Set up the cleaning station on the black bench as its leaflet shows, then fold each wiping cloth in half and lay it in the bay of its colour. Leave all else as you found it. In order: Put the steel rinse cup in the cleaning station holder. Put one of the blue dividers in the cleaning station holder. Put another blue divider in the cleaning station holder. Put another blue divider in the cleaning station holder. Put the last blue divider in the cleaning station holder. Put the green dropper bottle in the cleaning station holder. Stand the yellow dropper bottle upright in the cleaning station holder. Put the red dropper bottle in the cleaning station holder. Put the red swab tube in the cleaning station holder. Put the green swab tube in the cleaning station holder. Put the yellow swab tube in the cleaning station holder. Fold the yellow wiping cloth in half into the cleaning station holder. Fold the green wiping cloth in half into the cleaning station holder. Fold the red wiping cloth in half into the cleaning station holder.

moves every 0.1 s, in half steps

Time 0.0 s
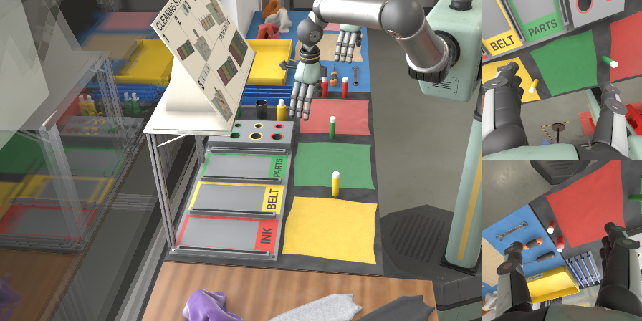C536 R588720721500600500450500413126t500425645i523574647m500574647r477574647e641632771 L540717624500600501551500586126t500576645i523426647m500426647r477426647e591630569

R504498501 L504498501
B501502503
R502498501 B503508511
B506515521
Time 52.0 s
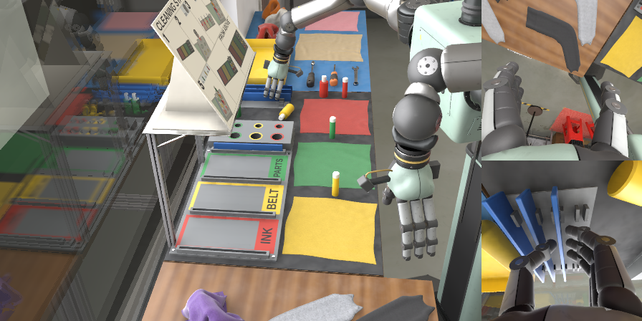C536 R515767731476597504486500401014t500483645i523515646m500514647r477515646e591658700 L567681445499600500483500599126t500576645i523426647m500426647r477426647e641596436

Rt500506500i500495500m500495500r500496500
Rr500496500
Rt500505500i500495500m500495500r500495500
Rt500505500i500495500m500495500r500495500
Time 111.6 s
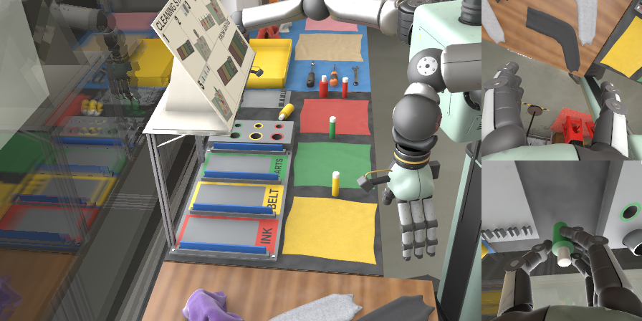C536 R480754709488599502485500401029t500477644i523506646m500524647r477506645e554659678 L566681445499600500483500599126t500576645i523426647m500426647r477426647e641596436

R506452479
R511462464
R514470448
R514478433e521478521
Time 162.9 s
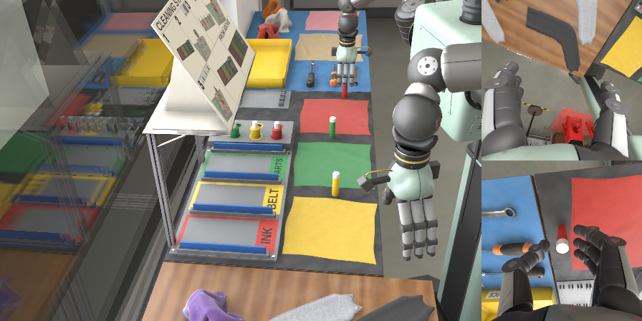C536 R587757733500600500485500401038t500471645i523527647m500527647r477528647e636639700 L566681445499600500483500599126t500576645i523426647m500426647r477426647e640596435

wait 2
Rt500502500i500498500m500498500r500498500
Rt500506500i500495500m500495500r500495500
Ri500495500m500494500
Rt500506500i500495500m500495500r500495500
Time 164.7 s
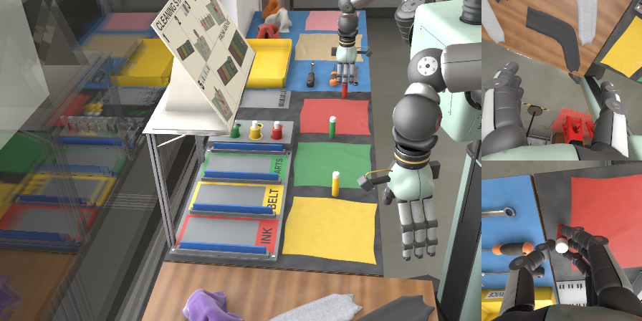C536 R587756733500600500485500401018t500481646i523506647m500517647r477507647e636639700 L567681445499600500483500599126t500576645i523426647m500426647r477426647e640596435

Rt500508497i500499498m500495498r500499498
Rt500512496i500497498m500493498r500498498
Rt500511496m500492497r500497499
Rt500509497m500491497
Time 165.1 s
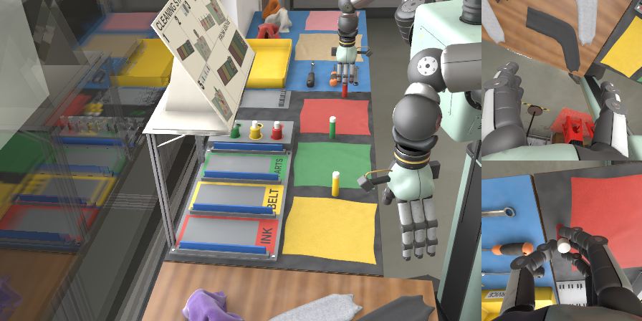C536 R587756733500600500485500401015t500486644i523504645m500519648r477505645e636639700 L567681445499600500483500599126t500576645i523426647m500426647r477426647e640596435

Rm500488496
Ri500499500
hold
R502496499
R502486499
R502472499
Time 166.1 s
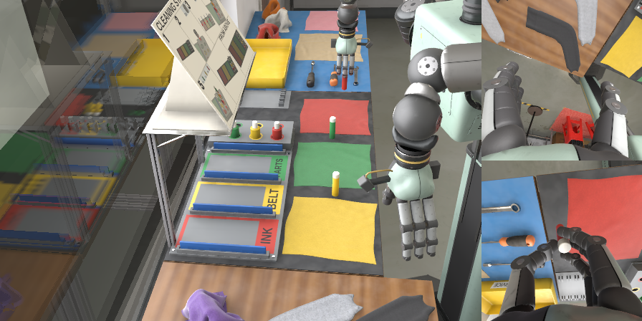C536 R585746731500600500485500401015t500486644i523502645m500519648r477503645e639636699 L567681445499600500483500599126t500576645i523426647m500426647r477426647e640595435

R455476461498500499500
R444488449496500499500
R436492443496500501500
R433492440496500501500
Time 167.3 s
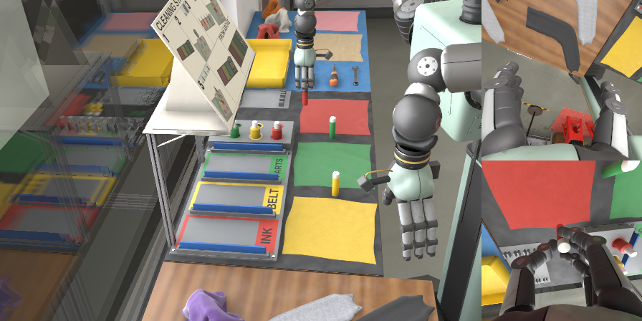C536 R542741695500600491485491401015t500485645i523502645m500518648r477502645e611646704 L566681445499600500483500599126t500576645i523426647m500426647r477426647e640595435

R436494436
R440498436
R440500436
R444504437
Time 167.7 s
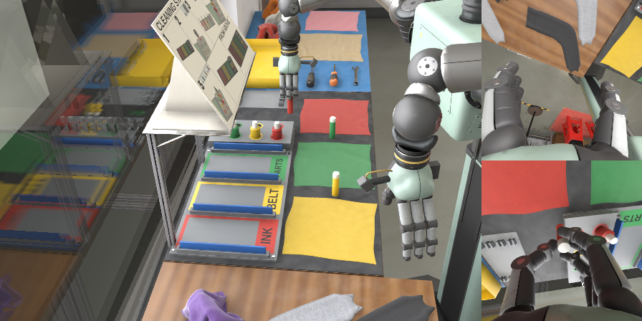C536 R528741682499600490485490402015t500485645i523502645m500518648r477502645e597652702 L566681445499600500483500599126t500576645i523426647m500426647r477426647e640595435

R453508444
R464514455
R477516472
R488514486
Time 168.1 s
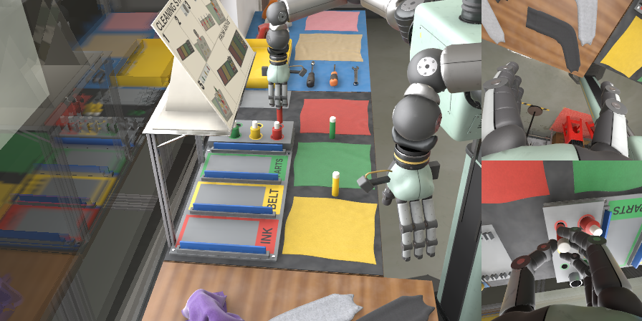C536 R519744672499600491485491402015t500485645i523502645m500518648r477502645e587656699 L566681445499600500483500599126t500576645i523426647m500426647r477426647e640595435

R497506495
hold
Ri500499500m500486495
R502498499
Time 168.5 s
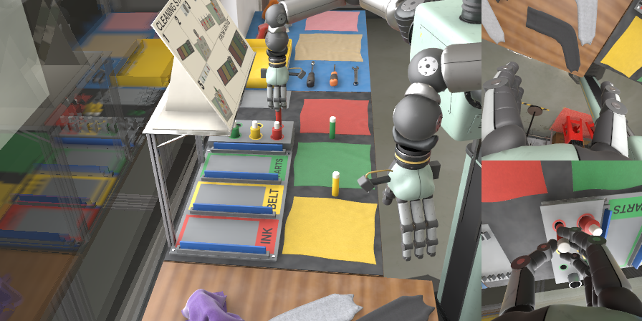C536 R518745671499600491485490402015t500485645i523502645m500518648r477502645e586657699 L567681445499600500483500599126t500576645i523426647m500426647r477426647e640595435

hold
R502502501
R502506501502500499500
R502508501
R502508499
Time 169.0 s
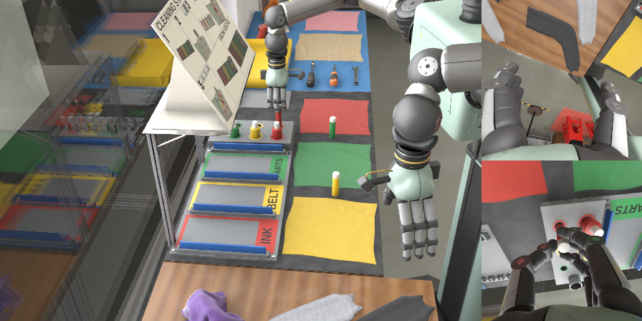C536 R518746671500600492485492401015t500485645i523501645m500518648r477502645e585657698 L567681445499600500483500599126t500576645i523426647m500426647r477426647e640595435

R502508501
R502508501
R502510499
R502510499
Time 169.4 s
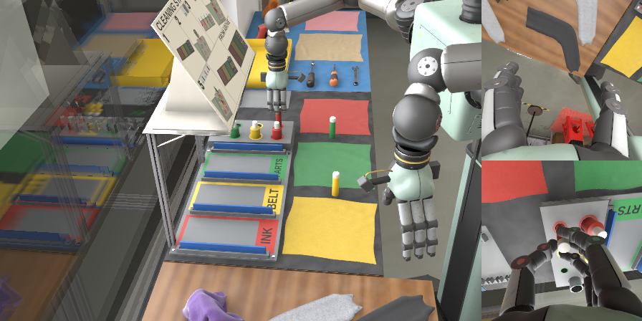C536 R518749671500600492485492401015t500485645i523501645m500518648r477502645e585658698 L567681445499600500483500599126t500576645i523426647m500426647r477426647e640595435

R502510501
R502508501
R502508499
R502510499
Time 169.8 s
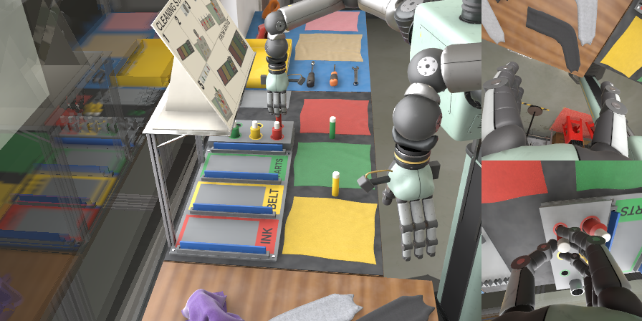C536 R518751672500600492485492401015t500485645i523501645m500518648r477502645e584658698 L566681445499600500483500599126t500576645i523426647m500426647r477426647e640595435

R502510499
R502508499
R502508501m500485494r500499500
R502508501
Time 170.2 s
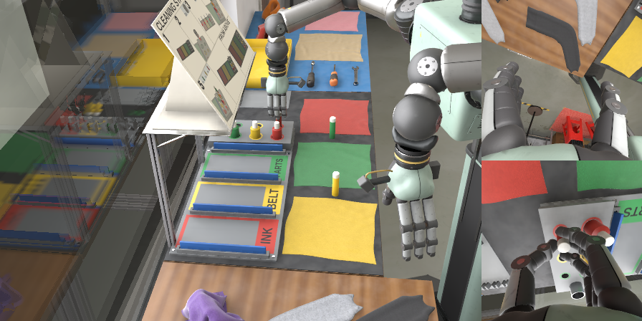C536 R518754672499600492485492401015t500485645i523501645m500518648r477502645e584659698 L566681445499600500483500599126t500576645i523426647m500426647r477426647e640595435

R502508499
R502508499
R502498499
hold
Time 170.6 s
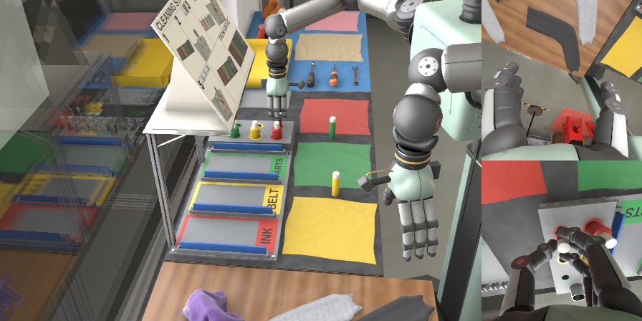C536 R518754671499600492485492401015t500485645i523501645m500518647r477501645e584659698 L567681445499600500483500599126t500576645i523426647m500426647r477426647e640595435

hold
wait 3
Rm500486495
Rt500504499m500493498
Rt500499500m500500501
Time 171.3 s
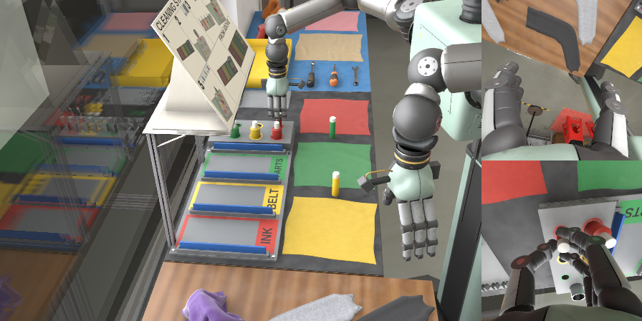C536 R518755671499600492485492401015t500485645i523501645m500518647r477501645e584659698 L567681445499600500483500599126t500576645i523426647m500426647r477426647e640595435

Ri500501500m500501500r500501500
Rt500499500
Rt500499500i500502500m500500499r500502500
Rt500498500i500503500m500501499r500503500
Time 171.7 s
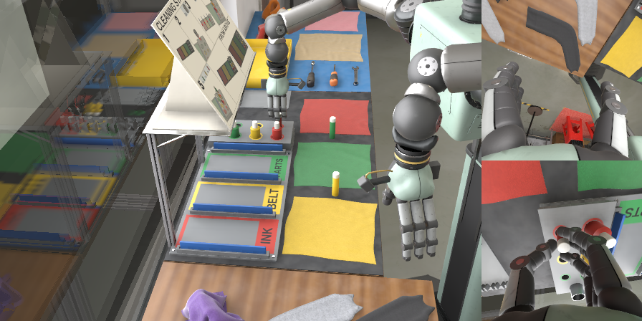C536 R518755671499600492485492401019t500483645i523503645m500520648r477503645e584659698 L566681445499600500483500599126t500576645i523426647m500426647r477426647e640595435

Rt500494499i500507500m500505499r500507500
Rt500491499i500515501m500508499r500515501
Rt500490500i500519502m500509500r500519502
Rt500492500i500516502m500507500r500516502
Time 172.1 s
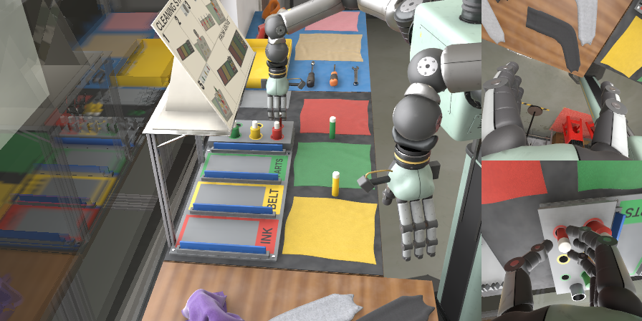C536 R518755671499600492485492401035t500475645i523518646m500528647r477519646e584659698 L566681445499600500483500599126t500576645i523426647m500426647r477426647e640595435

Ri500510501m500503500r500510501
Rt500498500m500499500
hold
Rm500497500
Ri500501500r500501500
R502496501
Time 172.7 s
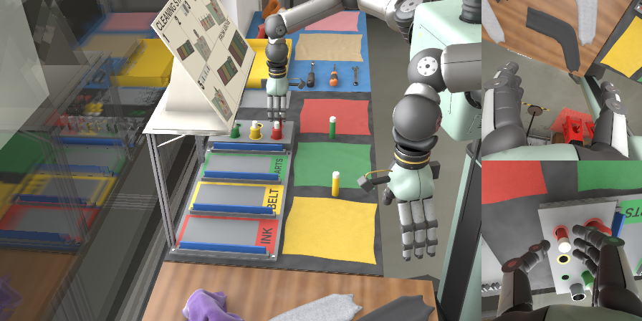C536 R518755671499600492485492401038t500472645i523525647m500527647r477526647e584659698 L566681445499600500483500599126t500576645i523426647m500426647r477426647e640595435

Rm500499500
R502494499
R502484499
R502470501
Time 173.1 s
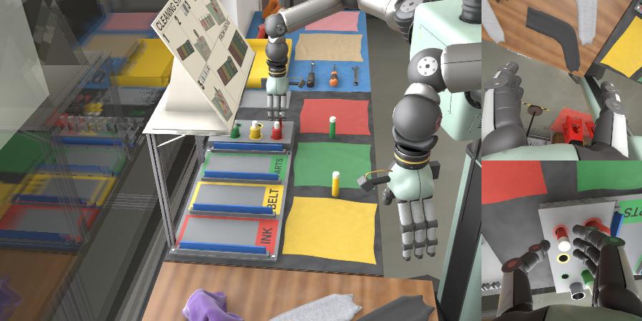C536 R518753671499600492485492401037t500472645i523526647m500526647r477526647e584659698 L566681445499600500483500599126t500576645i523426647m500426647r477426647e640595435

R503458503
R506452502
R506462502
R504482499
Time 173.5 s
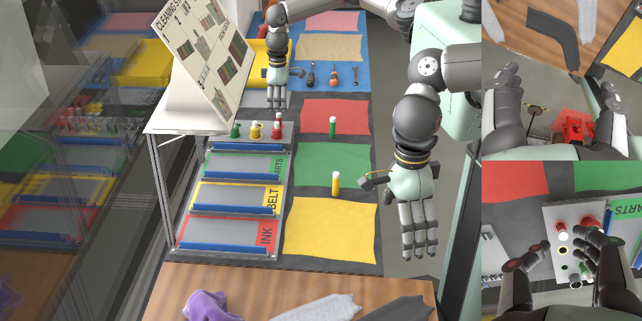C536 R519744672499600492485492401037t500472645i523526647m500526647r477526647e586657699 L567681445499600500483500599126t500576645i523426647m500426647r477426647e640595435

hold
hold
R504500499
R522498496502500499500
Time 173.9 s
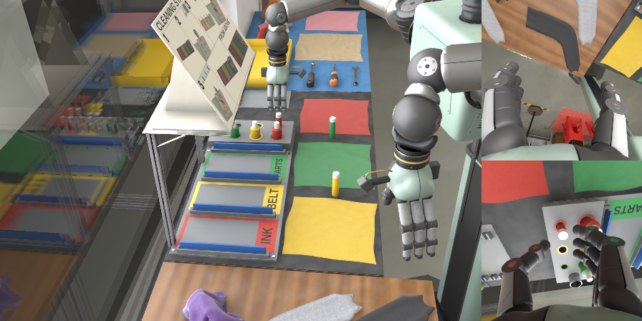C536 R519744672499600492485492401037t500472645i523526647m500526647r477526647e586657699 L566681445499600500483500599126t500576645i523426647m500426647r477426647e640595435

R542496492504500499500
R564496488506502500500
R580496485506502500500
R587496483506500500500
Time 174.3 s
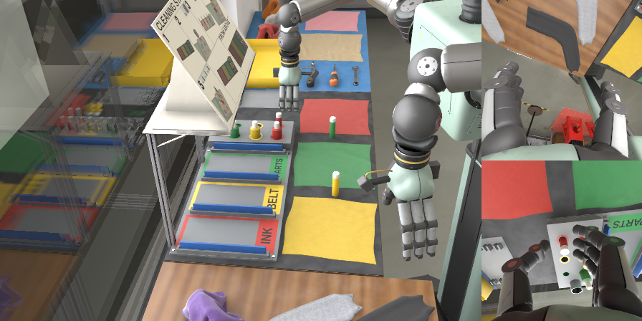C536 R531744669500600496484496401037t500472645i523526647m500526647r477526647e595653701 L567681445499600500483500599126t500576645i523426647m500426647r477426647e640595435

R587498483507500498500
R582504484504500499500
R582510484502500499500
R582514484
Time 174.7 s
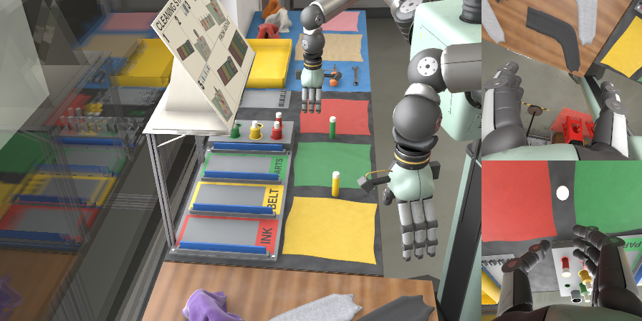C536 R550745666500600500484500401037t500472645i523526647m500526647r477526647e606647703 L566681445499600500483500599126t500576645i523426647m500426647r477426647e640595435

R578514484500500500500e544482501
R565512486
R545506491
R525502495
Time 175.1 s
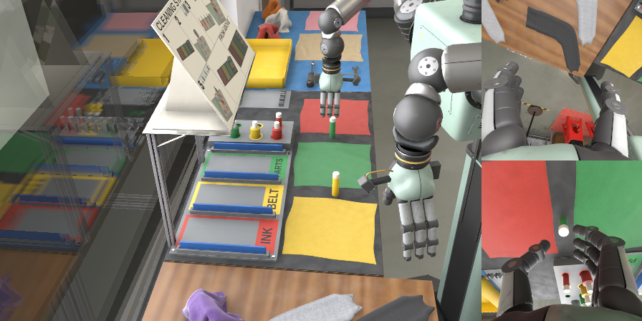C536 R564747663500600500484500401037t500472645i523526647m500526647r477526647e614643703 L567681445499600500483500599126t500576645i523426647m500426647r477426647e640595435

hold
hold
hold
R502500501
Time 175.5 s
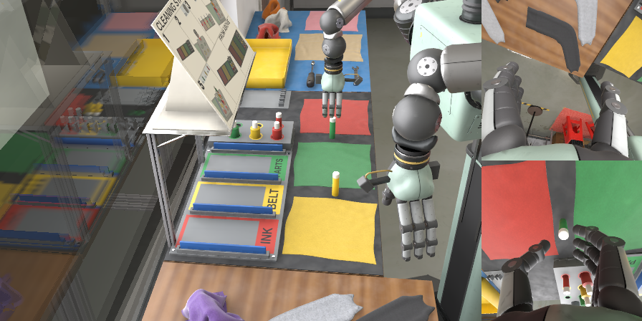C536 R564747662501600500484500401037t500472645i523526647m500526647r477526647e614642703 L566681445499600500483500599126t500576645i523426647m500426647r477426647e640595435

hold
R502502499
R503508497
R504516495
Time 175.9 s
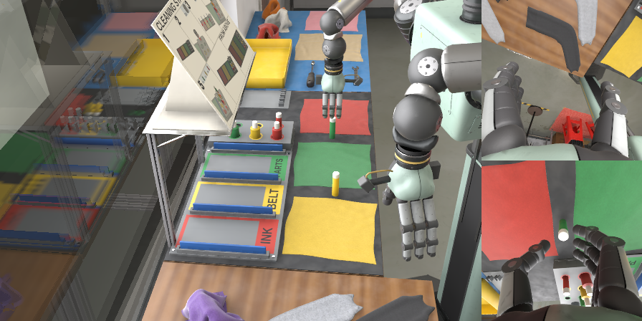C536 R565748662501600500484500401037t500472645i523526647m500526647r477526647e614643703 L567681445499600500483500599126t500576645i523426647m500426647r477426647e640595435

R504522495501498502500
R503524497
R504526499
R502522499
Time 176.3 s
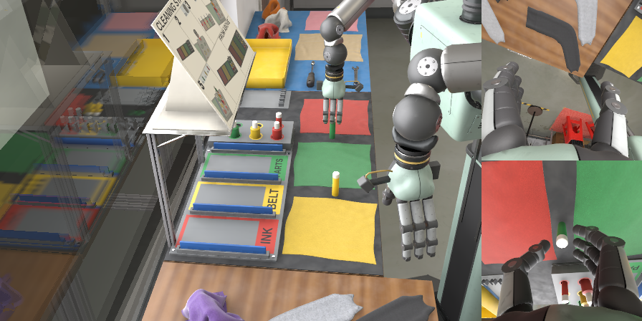C536 R565754661500600500485500401037t500472645i523526647m500526647r477526647e611644703 L567681445499600500483500599126t500576645i523426647m500426647r477426647e640595435

R502518499
R501510498
hold
hold
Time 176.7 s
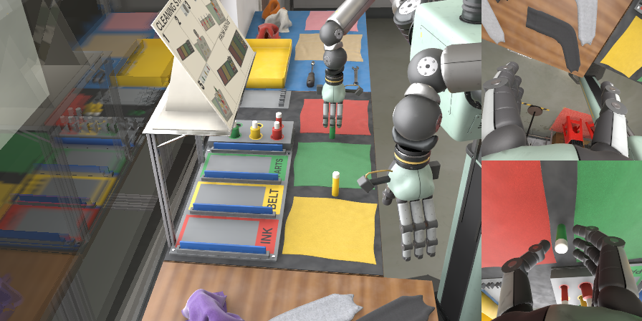C536 R565757661500600500485500401037t500472645i523526647m500526647r477526647e610645703 L567681445499600500483500599126t500576645i523426647m500426647r477426647e640595435

hold
Rt500503500i500497500m500496500r500497500
Rt500505500i500495500m500495500r500495500
Ri500495500m500495500r500495500
Rt500505500i500495500m500495500r500495500
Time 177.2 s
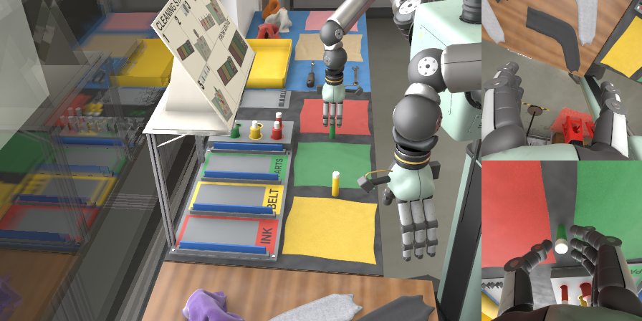C536 R565757661500600500485500401028t500476645i523521647m500521647r477521647e610645704 L566681445499600500483500599126t500576645i523426647m500426647r477426647e640595435

Rt500505500i500495500m500495500r500495500
Rt500505500i500495500m500495500r500495500
Rt500505500i500495500m500495500r500495500
Rt500504500i500495500m500495500r500495500
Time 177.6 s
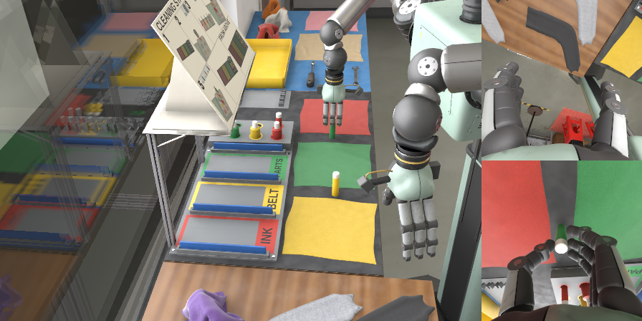C536 R565757661500600500485500401018t500481645i523516647m500516647r477516647e610645704 L567681445499600500483500599126t500576645i523426647m500426647r477426647e640595435

Rt500499500i500495500m500499500r500495500
Rt500499500i500495500r500495500
Ri500495500r500495500
Ri500495500r500495500
